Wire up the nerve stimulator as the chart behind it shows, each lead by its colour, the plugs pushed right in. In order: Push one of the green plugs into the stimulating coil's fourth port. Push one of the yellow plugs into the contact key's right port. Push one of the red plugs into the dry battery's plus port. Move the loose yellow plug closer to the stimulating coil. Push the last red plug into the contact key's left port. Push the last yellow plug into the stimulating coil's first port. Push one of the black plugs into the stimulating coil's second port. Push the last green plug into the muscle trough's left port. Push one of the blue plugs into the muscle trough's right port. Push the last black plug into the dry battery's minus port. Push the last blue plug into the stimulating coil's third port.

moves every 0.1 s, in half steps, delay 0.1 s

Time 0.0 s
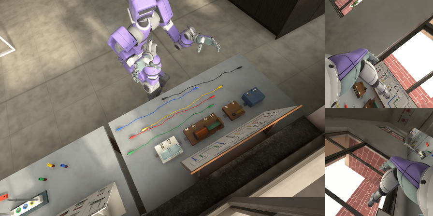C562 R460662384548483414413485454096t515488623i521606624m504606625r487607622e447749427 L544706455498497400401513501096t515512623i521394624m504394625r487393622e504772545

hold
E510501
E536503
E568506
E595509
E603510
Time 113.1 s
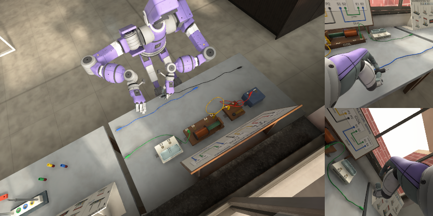C562 R437728364487577437555453431013t517527607i517567608m506543574r490540566e360700439 L466779419452586481463500593001t518466606i518443608m507457567r490459558e550744480

Lm500499498r500499499
L500498500501500498500
L506490501499500493500t501496498i501505497m500499498r500499499
L512478504498502487500r500499499
L521464504495504479500r500499499
L529454504493506469500
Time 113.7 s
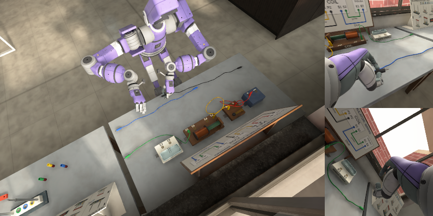C562 R437728364487577437555453431013t517527607i517567608m506543574r490540566e360700439 L467777419456588480464502593002t518466606i518443608m507455563r490458557e550742479

L535450502490506463500e507446474
L538454502491506461500e509442475
L540458496491506461500
L542460493490506459500
L543466491489506460500
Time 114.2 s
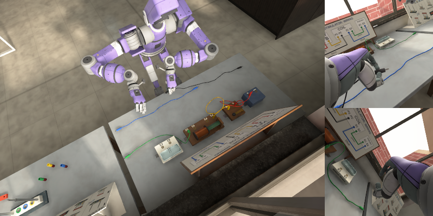C562 R437728364487577437555453431013t517527607i517567608m506543574r490540566e360700439 L477766419483595475472520594002t518466606i519443608m507455563r490457556e552730474

L546468490490506459500
L548472487492506460500
L549476485491506461500e509454496
L548478482491506461500e511452497
L549480480491506461500
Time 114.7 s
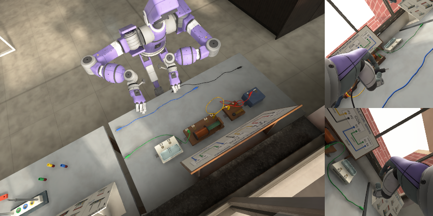C562 R437728364487577437555453431013t517527607i517567608m506543574r490540566e360700439 L489759417512594468485534593002t518466606i519443608m507455563r490457556e554719472

L550484479492506460500
L551486477490506459500
L551490475491506461500
L553492471493508462500e510470507
L562494463497508462500e517460511
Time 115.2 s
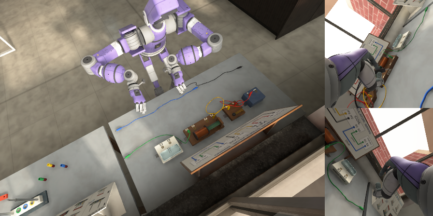C562 R437728364487577437555453431013t517527607i517567608m506543574r490540566e360700439 L504753410543580458506544589002t518466606i519443608m507455563r490457556e557710472

L569496455503510463500
L580502442510512464500
L584506434515512467500t500495498i501506498e518468518
L584516426518512469500t500494497i501507497e505472507
L577522418519512467500t501493497i502508496e492482494
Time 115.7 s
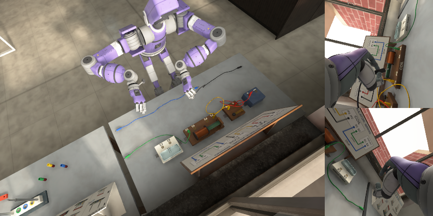C562 R437728364487577437555453431013t517527607i517567608m506543574r490540566e360701439 L523753398562565456527535590002t518466606i518443608m507455563r490457556e561701476

L566536413521512468500t501492496i502509495e477496479
L554542411520512470500t501490495i502509494e463506467
L538550409517512473500t501489495i501510494
L522552415514510478500e451548463
L510544433509506487500e460560472
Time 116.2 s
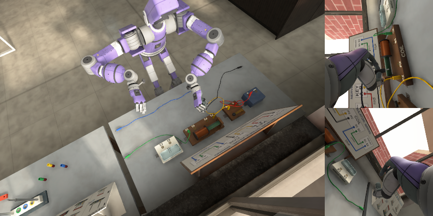C562 R437728364487577437555453431013t517527607i517567608m506543574r490540566e360700439 L540761376575553459542510590001t518466606i519444608m507455563r490457556e554701470

L503532456505504494500e474554484
L498520478e486532493
Lt501491496i502509495e495514497
Lt501495498i501506497r500500499
Lt501496498i501505497
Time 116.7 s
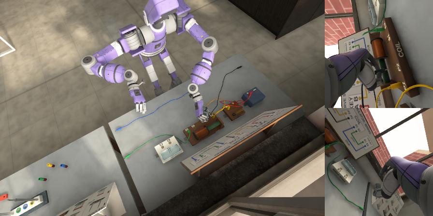C562 R437728364487577437555453431013t517527607i517567608m506543574r490540566e360700439 L541767365577550460545502589001t518466606i519444608m507455563r490457556e548710466

hold
hold
Li501505497
hold
L500504500501500498500
L502512501502500496500
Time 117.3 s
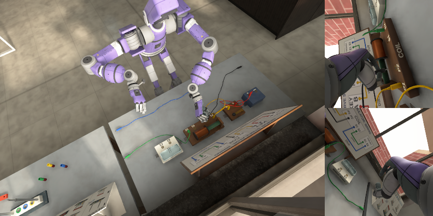C562 R437728364487577437555453431013t517527607i517567608m506543574r490540566e360700439 L541767365577550459546503589001t519466606i519444608m507455563r490457555e548711466

L499520502503500495500
L499524502503500495500
L500524500
L500520500501500498500
L500514500
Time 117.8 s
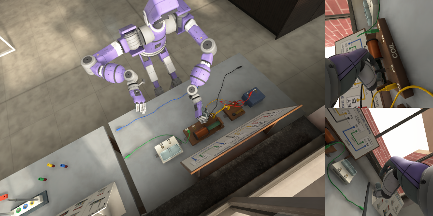C562 R437728364487577437555453431013t517527607i517567608m506543574r490540566e360700439 L541771366578548460546499589001t519466606i519444608m507455563r490457555e546714465

L500508500
L500506500
hold
Lt500495498
Lt500494497i501507496
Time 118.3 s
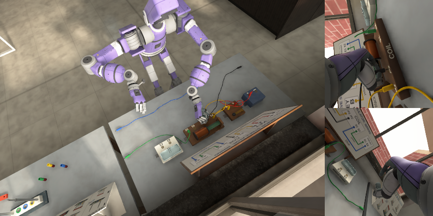C562 R437728364487577437555453431013t517527607i517567608m506543574r490540566e360700439 L541774366579547460546499589001t518466606i519444608m507455563r490457555e546715465

Lt501493497i502508496
L502506501t502486493i503513492m500500501r500500501
L502510501t503478486i505521485r500500502
L503516504t504473481i506525479r500500501
L503522504
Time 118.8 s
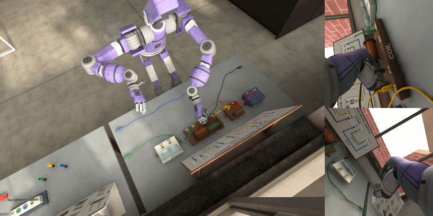C562 R437728364487577437555453431013t517527607i517567608m506543574r490540566e360700439 L541774366579547460546499589001t518465606i518443608m507455564r490457556e546715465

L503526504t505472480i507527478m500500499r500500499
L501526503t505473481
L503532504i507527477
L503534504
L502532505
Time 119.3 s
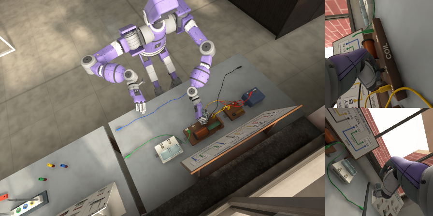C562 R437728364487577437555453431013t517527607i517567608m506543574r490540566e360700439 L542777366579547460546500589000t516464605i518443608m507455563r490457556e545718465

hold
L501526503
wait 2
L501518503
L501510503
L501502503e501490498
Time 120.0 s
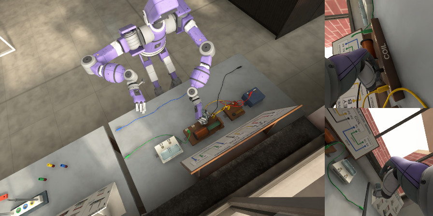C562 R437727364487577437555453431013t517527607i517567608m506543574r490540566e360700439 L542778366579547460546500589000t515463605i518442608m507455563r490457556e545718465

L500496500
L500494500
hold
Lt504476482i506526480
Lt504474480i507527478
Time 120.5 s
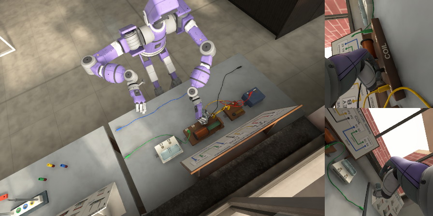C562 R437728364487577437555453431013t517527607i517567608m506543574r490540566e360700439 L542777366578548460546499589000t517464606i518443608m507455563r490457556e545717465

Li507527477
hold
Lt503479486i505522484
Lt501492496i502509496
Lt500501500i500499500
Lt500501500
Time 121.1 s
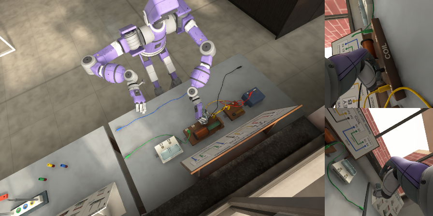C562 R437728364487577437555453431013t517527607i517567608m506543574r490540566e360700439 L542777366579547460546499589000t518464606i519442609m507455563r490457556e545717465

Lt500502499i499498499
Lt500502499i500498499
Lt500506500i499494499m500500502r500501502
Lt499508501i499492499m500501506r500501505
Lt499505501i499494500r500501505
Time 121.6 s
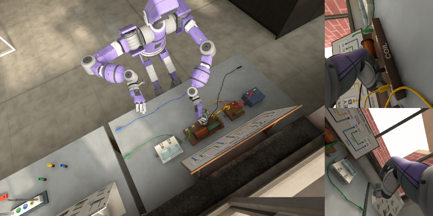C562 R437728364487577437555453431013t517527607i517567608m506543574r490540566e360700439 L542776366579547460546499589008t518470606i518436608m507456564r490458557e545716465

Li500498500m500500506r500501506
Lm500500505r500501505
L499500502m500500504r500501504
L496500503t501500500m499500503
L487492507
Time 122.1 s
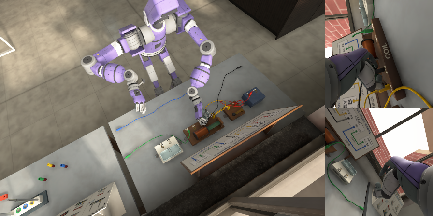C562 R437728364487577437555453431013t517527607i517567608m506543574r490540566e360700439 L542777366578548460546499589013t517473606i517433608m507456573r490460565e545716465

L479484509498500504500m500500501
L476470512493498510500
L476462515488496519500
L479460514484494526500
L484462510482494531500e526494516
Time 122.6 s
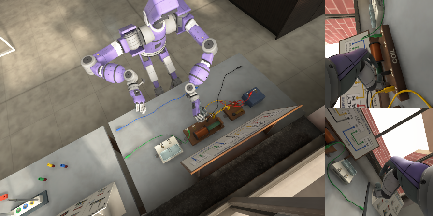C562 R437728364487577437555453431013t517527607i517567608m506543574r490540566e360700439 L536770369575552459544508589013t518473606i517433608m506456574r490460566e548714467

L487466507478494534500e527500518
L490468506478492534500e526506520
L492470507478492534500e525512522
L495470506478494534500e523514521
L495470506478494534500e524512524
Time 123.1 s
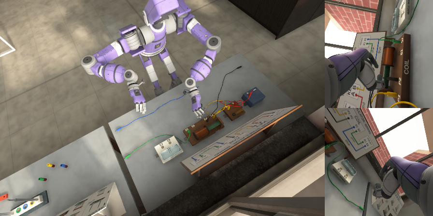C562 R437728364487577437555453431013t517527607i517567608m506543574r490540566e360700439 L533762371560564452532536588013t518473606i517433608m506456574r490460566e555715471

L495470506480494535500
L495472506482492534500
L497474505484492535500
L496476503492494537500
L499478502498494538500
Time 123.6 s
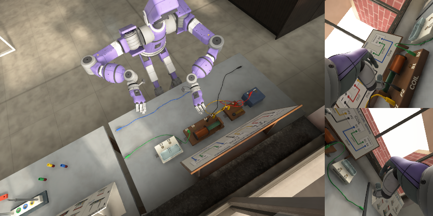C562 R437728364487577437555453431013t517527607i517567608m506543574r490540566e360700439 L531755372543571444512557581013t518473606i517433608m506456574r490460566e560718476

L499478502505494539500e511486508
L499480502507494538500
L502478501509496539500
L502480501511496540500
L502480501509496539500
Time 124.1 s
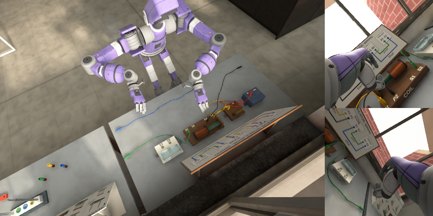C562 R437728364487577437555453431013t517527607i517567608m506543574r490540566e360700439 L530750372518585450489553584013t518473606i517433608m506456574r490460566e562716479

L502480501509496539500
L502480501511494540500
L503480499511496540500e508484506
L503482499509496539500e508486506
L505482498509496539500
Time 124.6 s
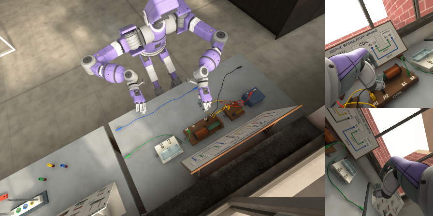C562 R437728364487577437555453431013t517527607i517567608m506543574r490540566e360700439 L529746373489590458470537588013t518473606i517433608m506456574r490460566e565714480

L504484497509494539500
L505482496509494539500
L502488492509496539500
L500494491509496539500
L496504491510496537500
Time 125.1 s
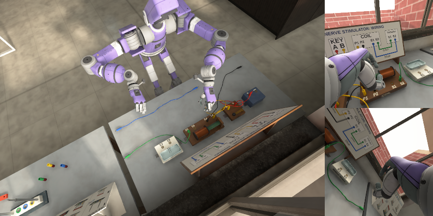C562 R437728364487577437555453431013t517527607i517567608m506543574r490540566e360700439 L529742372460585464456517588013t518473606i517433608m506456574r490460566e565713481

L494508490509496534500
L493508492506496528500
L496508495504498518500
L498504499502498510500
hold
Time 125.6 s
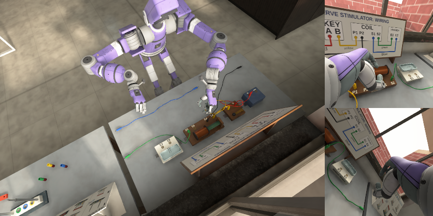C562 R437728364487577437555453431013t517527607i517567608m506543574r490540566e360700439 L527743370442575468452500588013t518473606i517433608m506456574r490460566e564716480

L500502500500500500500
hold
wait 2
B500499500
B500496500
B500493500
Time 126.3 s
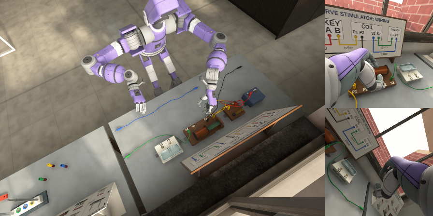C562 R437728364487577437555453431013t517527607i517567608m506543574r490540566e359700439 L527743370442575467451500587013t518473606i517433608m506456574r490460566e563716480

B499490500
B499487500
B499484500
B499481500
L498500499 B499479500
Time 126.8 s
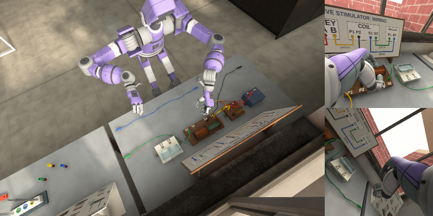C562 R432728362487577437555453431013t517527607i517567608m506543574r490540566e354700437 L522743368442574467451500587013t518473606i517433608m506456574r490460566e558716477

B499476500
B498474500
B498472500
B498469500
B498466500
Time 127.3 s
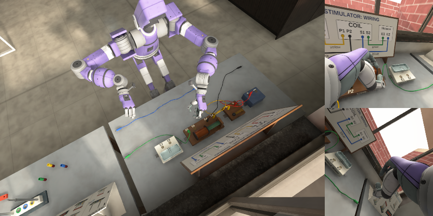C562 R422728357487577437555453431013t517527607i517567608m506543574r490540566e343700432 L512743363442575468451500587013t518473606i517433608m506456574r490460566e547716472

B498465500
B498464500
B498462500
B498460500
B498459500
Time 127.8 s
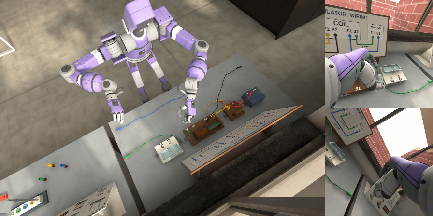C562 R405728349487577437555453431013t517527607i517567608m506543574r490540566e327700424 L494743356442574467451500587013t518473606i517433608m506456574r490460566e531716465

B498458500
B497459500
B497459500
B497458500
B498456500
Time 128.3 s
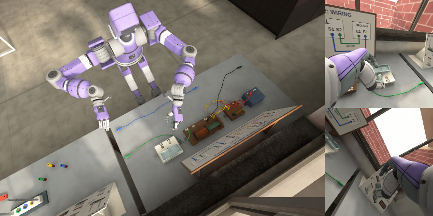C562 R385728340487577437555453431013t517527607i517567608m506543574r490540566e308700416 L475743347442575467451500587013t518473606i517433608m506456574r490460566e512716456

B498457500
B498457500
B498459500
B498460500
B497461500
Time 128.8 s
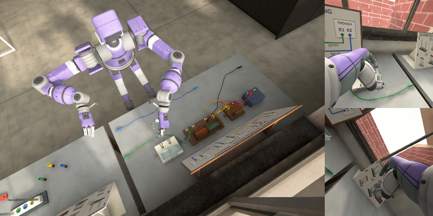C562 R365728331487577437555453431013t517527607i517567608m506543574r490540566e288700407 L455743338442575467451500587013t518473606i517433608m506456574r490460566e492716447

B497462500
B498463500
B498464500
B498466500
B498469500
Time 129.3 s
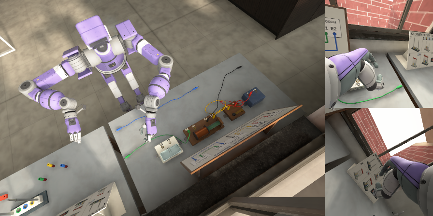C562 R348728323487577437555453431013t517527607i517567608m506543574r490540566e270700399 L437743330442575467451500587013t518473606i517433608m506456574r490460566e474716439

B499471500
B499473500
B499475500
B498478500
B498481500
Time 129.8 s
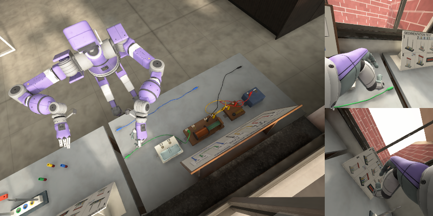C562 R334728317487577437555453431013t517527607i517567608m506543574r490540566e257700393 L424743324442575468451500587013t518473606i517433608m506456574r490460566e461716433

B499483500
B500486500
B500489500
B499492500
hold
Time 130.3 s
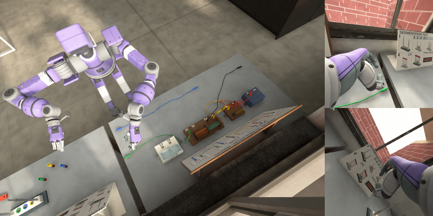C562 R327728314487577437555453431013t517527607i517567608m506543574r490540566e249700389 L416743320442575468451500587013t518473606i517433608m506456574r490460566e453716430

hold
hold
hold
hold
L500502500
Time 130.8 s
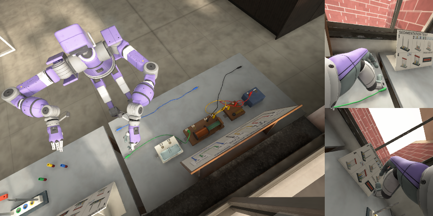C562 R326728314487577437555453431013t517527607i517567608m506543574r490540566e248700389 L416743320442575467451500587013t518473606i517433608m506456574r490460566e452716430

L504516502
L508536502
L510566503
L508590502
L501604498500498500500
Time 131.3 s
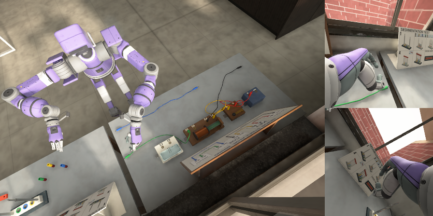C562 R326728314487577437555453431013t517527607i517567608m506543574r490540566e248700389 L417750321442575467451500587013t518473606i517433608m506456574r490460566e452720431

L494602495e480544499
L491582495e482532495
L493552496
L496526498
L498510499
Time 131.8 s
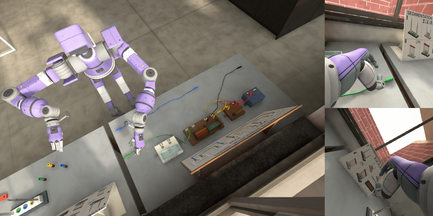C562 R326728314487577437555453431013t517527607i517567608m506543574r490540566e248700389 L416772320442575467451500587013t518473606i517433608m506456574r490460566e448730430

hold
hold
L488510494503496495500
L473524486507494490500
L456544477511490483500
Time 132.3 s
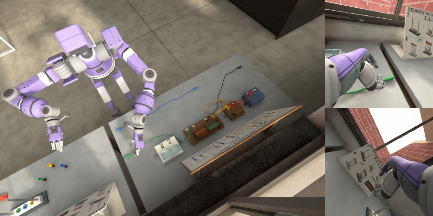C562 R326728314487577437555453431013t517527607i517567608m506543574r490540566e248700389 L414774319444576467449500586013t518473606i517433608m506456574r490460566e447731430

L451554472513488480500
L455554474511490483500
L469544482508492489500
L482534491
L491522495t500497500i500503500
